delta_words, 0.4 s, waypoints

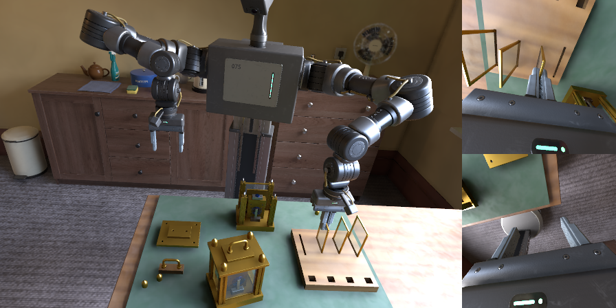R -183 527 934, 0 100 0, -100 0 0, 80. L 337 644 713, 1 100 0, -100 1 -1, 3. Base. Camera 765, 3 50 87, 100 -7 0

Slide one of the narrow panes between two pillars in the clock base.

R right 0 L left 6 up 83 away 2 tipaway 0 close 3 B500500500
